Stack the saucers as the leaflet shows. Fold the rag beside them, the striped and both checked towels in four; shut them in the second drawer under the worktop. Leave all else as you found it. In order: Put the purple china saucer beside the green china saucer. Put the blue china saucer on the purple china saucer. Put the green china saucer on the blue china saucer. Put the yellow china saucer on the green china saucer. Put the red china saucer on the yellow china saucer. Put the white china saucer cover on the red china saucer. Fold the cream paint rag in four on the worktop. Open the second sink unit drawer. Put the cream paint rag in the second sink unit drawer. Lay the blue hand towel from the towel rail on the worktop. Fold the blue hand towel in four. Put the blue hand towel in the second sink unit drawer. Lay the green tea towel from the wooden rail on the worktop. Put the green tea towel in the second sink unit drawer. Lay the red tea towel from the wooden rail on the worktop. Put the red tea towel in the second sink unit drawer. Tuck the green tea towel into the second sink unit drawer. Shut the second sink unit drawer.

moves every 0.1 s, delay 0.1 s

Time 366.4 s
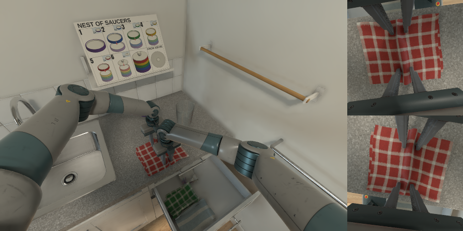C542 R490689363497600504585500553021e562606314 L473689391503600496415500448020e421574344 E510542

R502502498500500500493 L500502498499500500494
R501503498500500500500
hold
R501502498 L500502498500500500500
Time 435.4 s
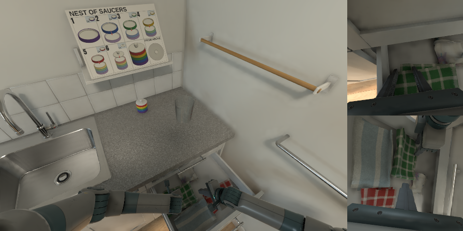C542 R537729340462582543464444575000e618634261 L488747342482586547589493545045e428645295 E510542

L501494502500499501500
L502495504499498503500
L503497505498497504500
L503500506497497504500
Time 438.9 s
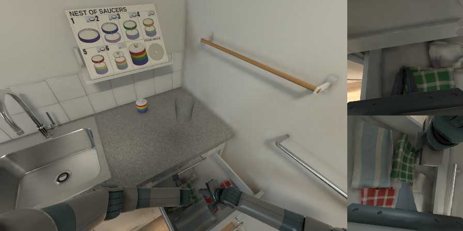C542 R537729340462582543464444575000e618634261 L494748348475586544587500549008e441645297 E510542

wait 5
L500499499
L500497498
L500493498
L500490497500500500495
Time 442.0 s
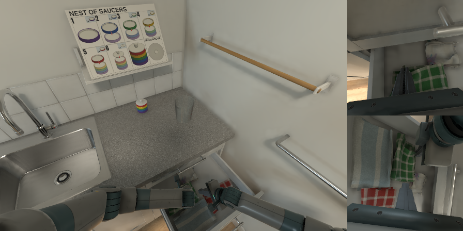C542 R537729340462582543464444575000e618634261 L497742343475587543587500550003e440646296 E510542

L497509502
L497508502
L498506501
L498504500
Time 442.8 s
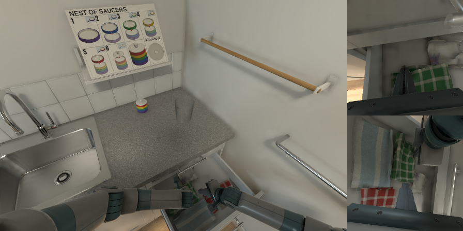C542 R537729340462582543464444575000e618634261 L496746344475587543587500550003e441646296 E510542

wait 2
L500500499
L500501499
L499502499
L499502500
hold
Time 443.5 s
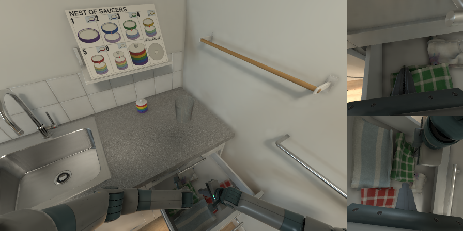C542 R537729340462582543464444575000e618634261 L496747344475587543587500550003e441646296 E510542

L499501499500500499511
hold
hold
L499497500500500500500
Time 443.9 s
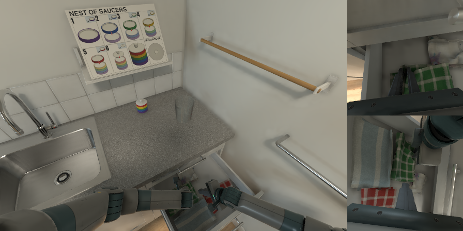C542 R537729340462582543464444575000e618634260 L496747344476587543587500550014e441646295 E510542

L498497499500500500507
L496498498
L495500497500500500507
L494501496
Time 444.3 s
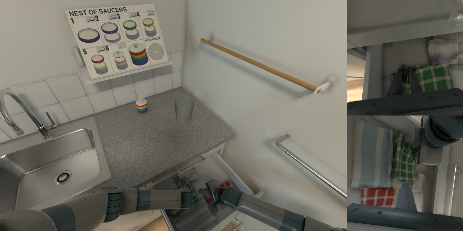C542 R537729340462582543464444575000e618634261 L495747344476587543587500550028e440646295 E510542

L494502496500500500507
L494502496
L495502497
L495502497
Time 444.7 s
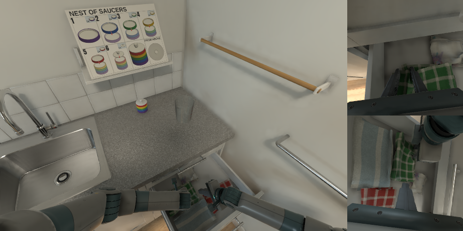C542 R537729340462582543464444575000e618634261 L493748343475587543587500550035e439646295 E510542

L496503497
hold
hold
hold
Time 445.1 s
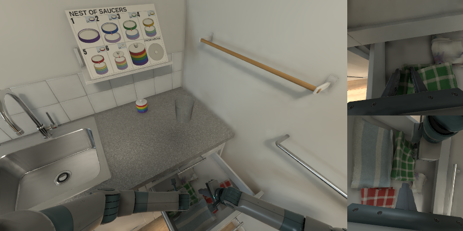C542 R537729340462582543464444575000e618634261 L493748343476587544587499550035e438647295 E510542

L498499499
L498496498
L498492498499501501500
L499488498
L498486499
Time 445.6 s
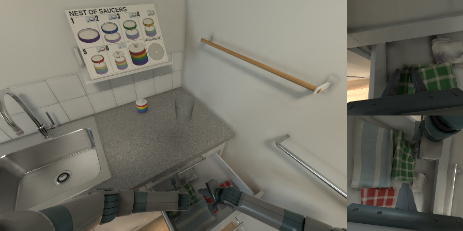C542 R537729340462582543464444575000e618634261 L492746342475587543587500549035e437646295 E510542

L497486498
L496486498
L496487498
L497489498
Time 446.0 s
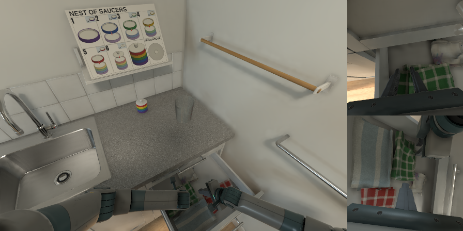C542 R537729340462582543464444575000e618634261 L491742342475587543587501549035e434646296 E510542

L497492498
hold
L498497499
hold
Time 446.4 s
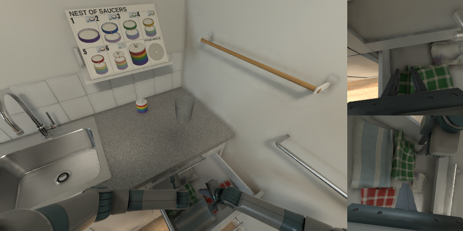C542 R537729340462582543464444575000e618634261 L491740341475587543587501549035e432645296 E510542

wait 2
L501500502
L502501505
L503502508501500499500
L504503510
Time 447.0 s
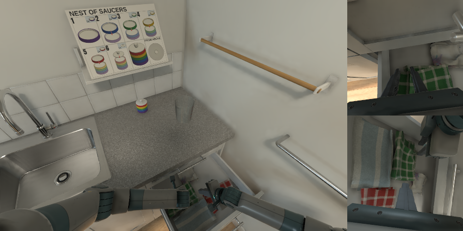C542 R537729340462582543464444575000e618634261 L491740343475587543587501549035e433645296 E510542

L504504510e508497505
L504505510501500499500e509497505
L503507507
L502510504
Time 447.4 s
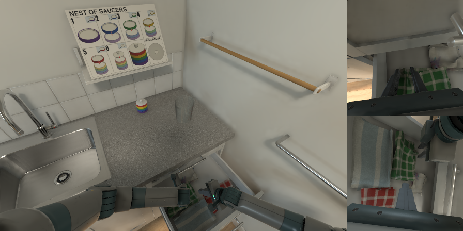C542 R537729340462582543464444575000e618634260 L493742346476587544587499549035e436645297 E510542

L501511501
L499511500
L500508500
L500506499
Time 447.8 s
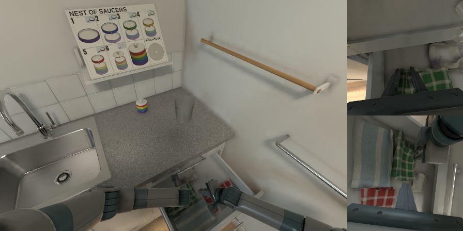C542 R537729340462582543464444575000e618634261 L493746346476586544587499549035e438645296 E510542

L500503499
hold
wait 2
L499500499
L500501499
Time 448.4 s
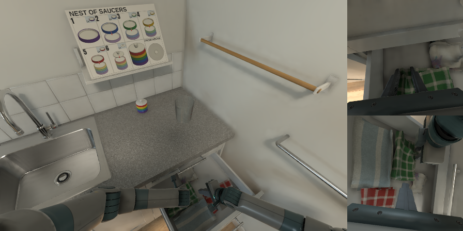C542 R537729340462582543464444575000e618634261 L493747346476587544587499549035e439646296 E510542

L500502499
L500502499
L499502500
L499502500
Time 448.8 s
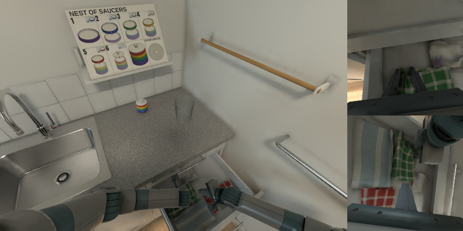C542 R537729340462582543464444575000e618634261 L493748346476587544587499549035e439646296 E510542

L499502500
L499502499
L499501499500500500506
hold
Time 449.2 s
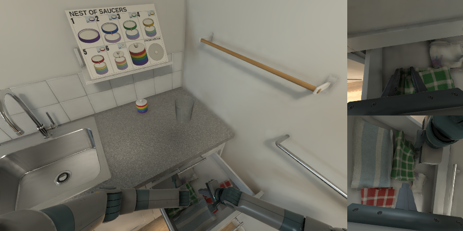C542 R537729340462582543464444575000e618634261 L493748347476586544587499549041e440646296 E510542

hold
hold
L498501499500500499506
L497501498
L495501497500500500506
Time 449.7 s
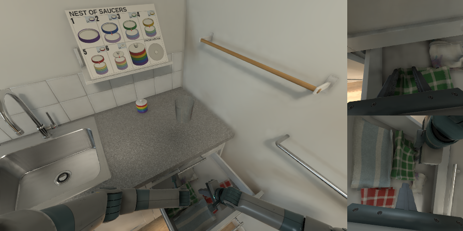C542 R537729340462582543464444575000e618634261 L493748347476586544587499549046e439646296 E510542

L494502497500500500500
L494501496500500500507
L494502496
L494502496500500500506
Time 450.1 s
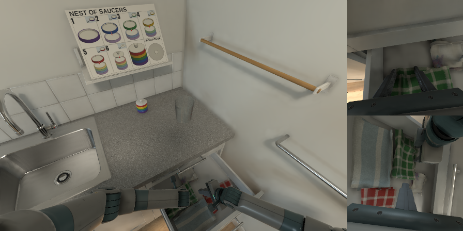C542 R537729340462582543464444575000e618634261 L492748346476586544587499549059e438646295 E510542

L494501496
L494501496
L495502496500500499500
L495502497
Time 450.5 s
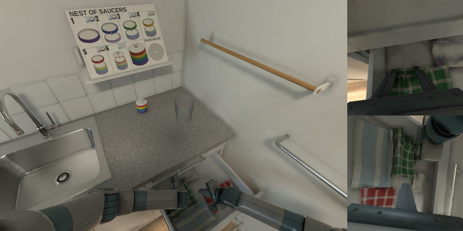C542 R537729340462582543464444575000e618634261 L491748345476586544587500549065e437646295 E510542

hold
hold
L498501499
hold
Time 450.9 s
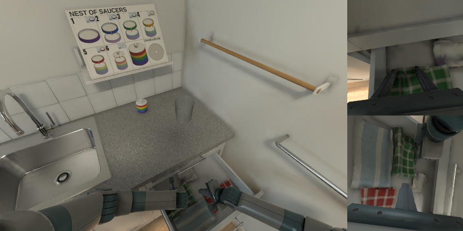C542 R537729340462582543464444575000e618634261 L490748345476586544587499549065e436646295 E510542

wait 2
L498502499500500500500
hold
L498501499499500501500
L498501499499500501500
L498502499
L499502499500500500505
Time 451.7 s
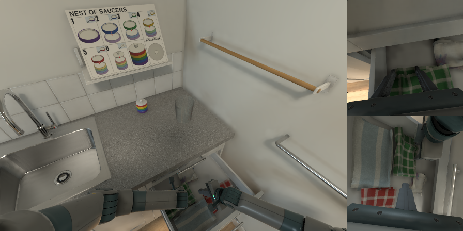C542 R537729340462582543464444575000e618634261 L490748345475586543587501549065e437646295 E510542

hold
L499501499500500500506
L500502500
L501502501500500500507
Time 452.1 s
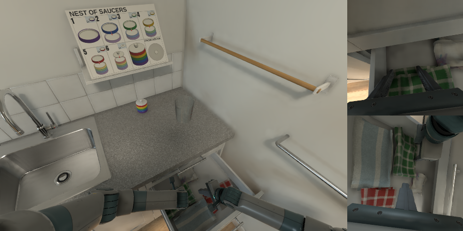C542 R537729340462582543464444575000e618634261 L490748345475586544587501549075e437646295 E510542

L502502501
L503502501
L504501502
L504501502
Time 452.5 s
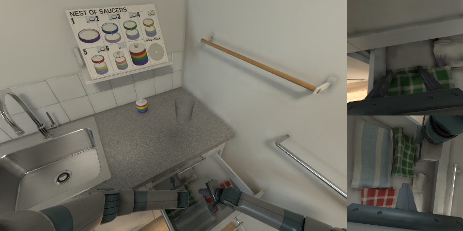C542 R537729340462582543464444575000e618634261 L491749345475586544587501549082e438646295 E510542

hold
hold
hold
hold
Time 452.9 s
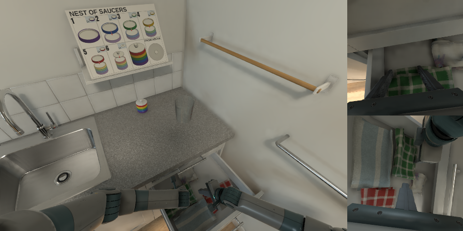C542 R537729340462582543464444575000e618634261 L492748346475586544587501549082e439646295 E510542

R502492496501501500500 L500496498
R505485492502501500500 L502490496499500499500
R509475488503501500500 L503483494
R511469485505501501500 L505476492
R513467482505501501500 L506474490499500499500
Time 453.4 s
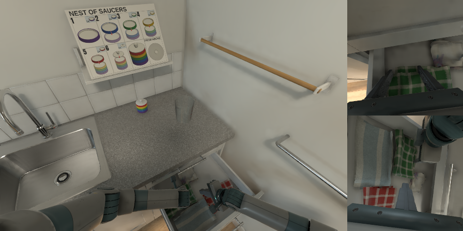C542 R539724338463581545465443574000e623632255 L492745344475587543587501549082e437646295 E510542

R514469479506502501500 L506473489499501499500
R517474476506502501500 L505473489499502499500e489496506
R518480473507501501500 L506474488499502499500e491496506
R521485470507501501500 L506474488499502499500e492496506
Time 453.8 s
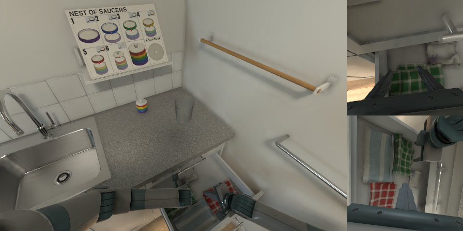C542 R544714331463578551467438571000e630630244 L495736341477588542588500547082e433645297 E510542

R521488468508501501500 L506474487499502499500
R522489467508501501500 L505474487499502500500
R522489467507501501500 L503474487499502500500
R522492466507501500500 L501475486499503499500
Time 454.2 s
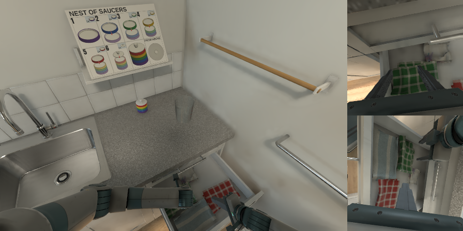C542 R551710321463573558468431566000e636627229 L497728337479588542589500545082e430644298 E510542

R521494466507501501500 L498476485499504498500
R521498465507500501500 L496477483499505498500e483496503
R520500465506500501500 L495478482499505498500e482495503
R521502465506500501500 L493478482499505498500
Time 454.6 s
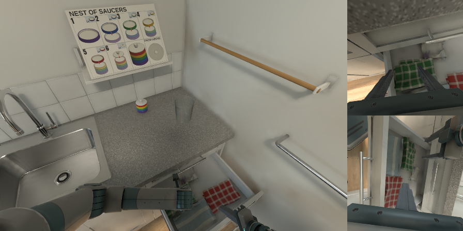C542 R559709310462568563469426560000e640624213 L496720332483589542591499541082e424643298 E510542

R520503465506500501500 L493478482499505498500
R521505465506500501500 L492478482499505498500
R519506467506499501500 L493479482499505498500
R516512472505499501500 L490480482499505498500
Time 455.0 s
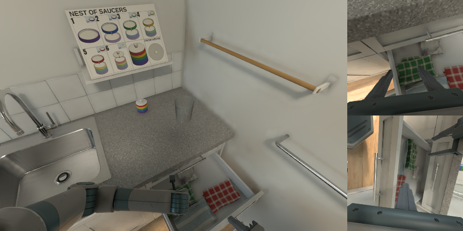C542 R566710299461563567470422556000e639621197 L494713327487590542593497536082e418642298 E510542

R513520478505500501500 L489481483499505498500
R508528485504500501500 L485483485499506498500
R504534491503501501500 L482484488499506498500e474489503
R500534497502501501500 L480487490499506499500
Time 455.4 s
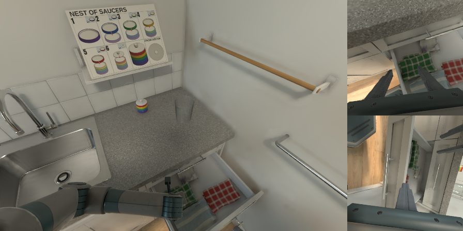C542 R570717292460559570471419551000e630626187 L491707322492591541595495530082e410640298 E510542

R498532501 L481488492499506499500
R497526503 L484491493499505499500
R497520504 L487493494
hold
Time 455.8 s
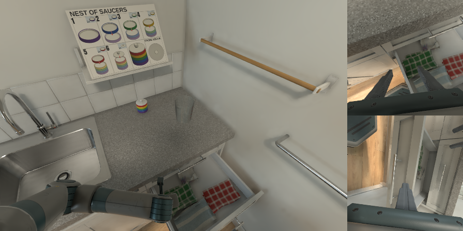C542 R570727293460557571472418550000e622633186 L485703319496591541597494523082e403636298 E510542

R499505501 L496498497500501500500
R499501500
L499499499
hold
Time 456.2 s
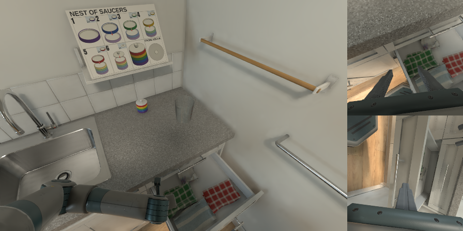C542 R570730293460558571472418550000e621634187 L484703318497591541597494522082e402636298 E510542

hold
hold
hold
R500499500
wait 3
R499499502501499500500
R497499505
R495499508
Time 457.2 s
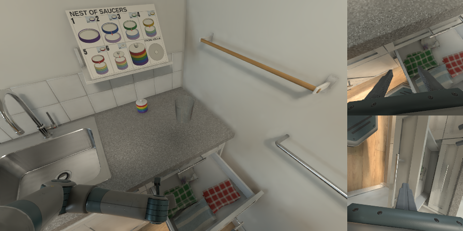C542 R570730294459557571472418550000e622634188 L484702318497591541597494522082e402636298 E510542

R494499509
R493500510
R492499511
R492499514
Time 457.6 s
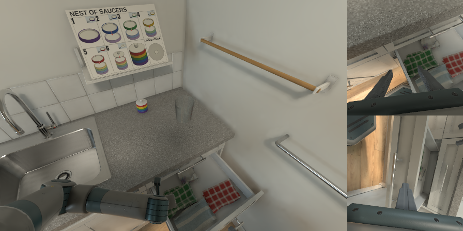C542 R568730297459557571472418549000e621635191 L484702318497591541597494522082e402636298 E510542

R491499515
R489499518
R488499520
R485499524
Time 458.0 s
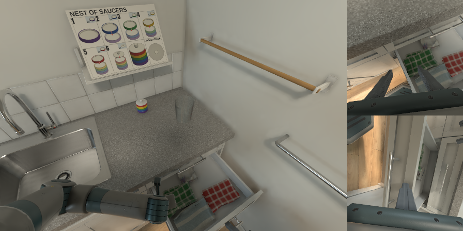C542 R565730303459557571472418550000e622637197 L484702318497591541597494522082e402636298 E510542

R484499527
R483499529
R482499530
R481499532
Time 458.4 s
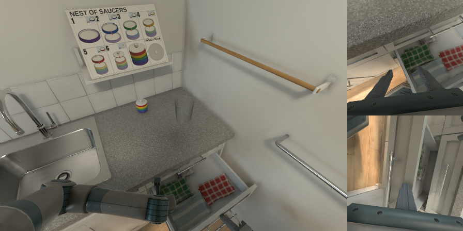C542 R559730312459557571472418550000e621639206 L484703318497591541597494522082e402636298 E510542

R481499533
R480499534
R480499534
R480499534
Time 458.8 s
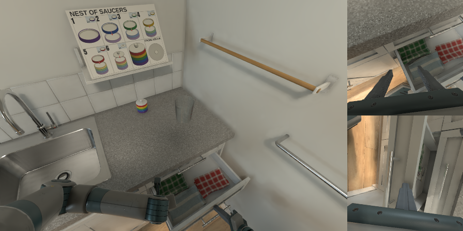C542 R553730323459557571472418550000e619642217 L484702318497591541597494522082e402636298 E510542

R480498535
R480498535
R481498535
R481498535
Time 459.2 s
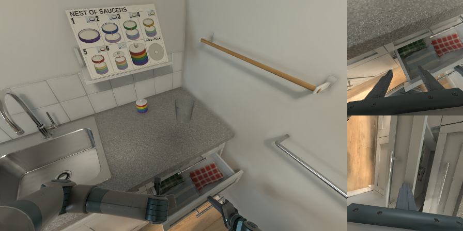C542 R547730334459557571472418550000e616644229 L484702318497591541597494522082e402636298 E510542

R481498534
R481498534
R482499533
R482499532
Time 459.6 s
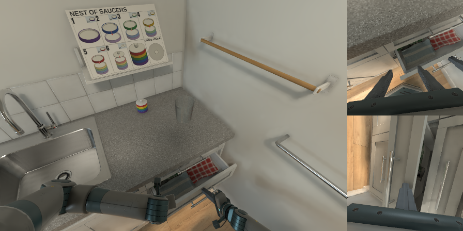C542 R540730345459557571472418550000e611645240 L484702318497591541597494522082e402636298 E510542

R483499530
R484499528
R486499527
R487499525
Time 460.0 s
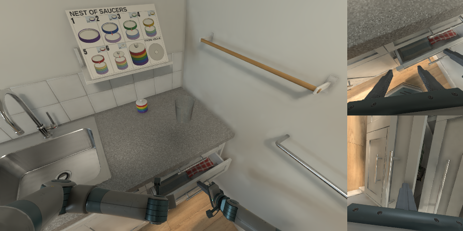C542 R535730355459557571472418550000e606646249 L484702318497591541597494522082e402636298 E510542

R488499523
R489499520
R490498518
R492498515
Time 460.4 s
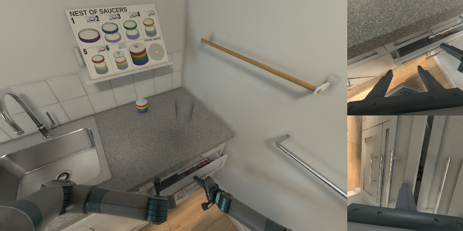C542 R531730362459557571472418550000e602646256 L484702318497591541597494522082e402636297 E510542

R493498513
R494499511
R495499510
R496499508
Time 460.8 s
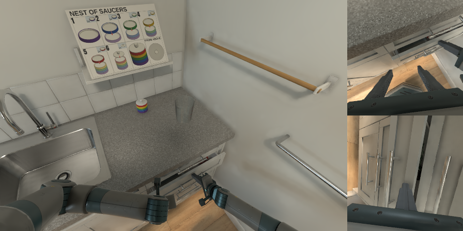C542 R529730365459557571472418550000e599645260 L484702318497591541597494522082e402636297 E510542

R497499506
R498499504
hold
hold
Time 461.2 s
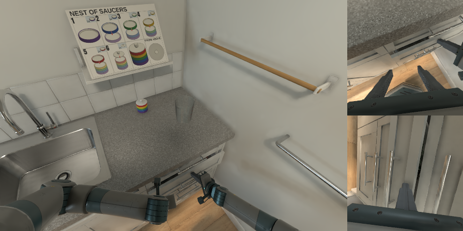C542 R528730367459557571472418550000e598645261 L484702318497591541597494522082e402636297 E510542

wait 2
R500498502
R499498504500501499500
R498498506
R498498506
R498498506
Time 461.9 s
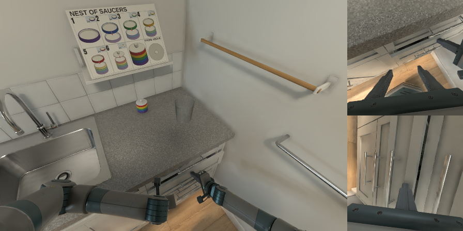C542 R527730368460558571471418550000e597645263 L484702318497591541597494522082e402636297 E510542

R498498506
R498498506
R498498506
R497498506
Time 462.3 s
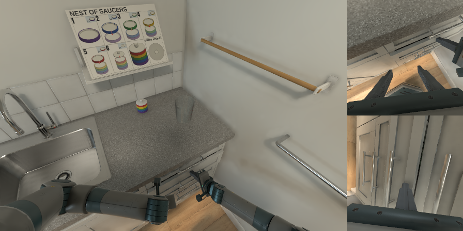C542 R526730370460558571471419550000e596645264 L484702318497591541597493522082e402636297 E510542

R497498506
R497498505
R497499504
R498499504 L500499499
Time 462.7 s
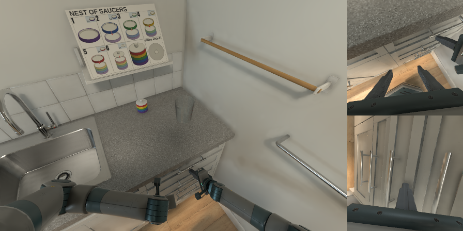C542 R525729372460558571471418550000e594644265 L484702318497591541597493522082e402636297 E510542

R497499504
R497499504
R496499504
R497499504
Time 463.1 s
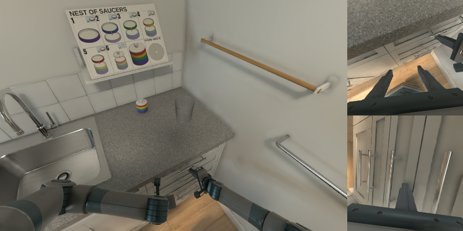C542 R525729374460558571471418550000e593644267 L484702318497591541597493522082e402636297 E510542

R497499505
R500499499
hold
hold
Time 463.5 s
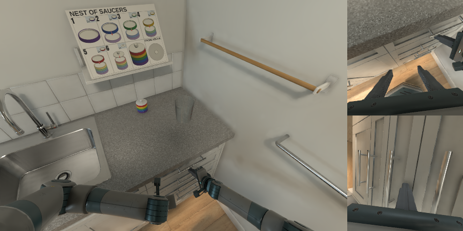C542 R524729374460558571471418550000e592644268 L484702318497591541597494522082e402636298 E510542

hold
hold
hold
R504499493
R508498485
